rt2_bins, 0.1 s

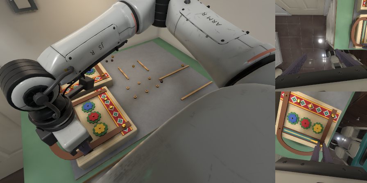R 336 -25 92, 0 0 -100, -99 -11 0, 13. L 380 300 247, 0 0 -100, 0 -100 0, 128. Base. Head -41 48. Camera 129 -52 489, 50 -44 -75, -66 -75 0

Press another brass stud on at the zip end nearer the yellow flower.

0 128 128 128 128 128 128 255 128 128 128 128 128 128 0 128 128 128 128 128
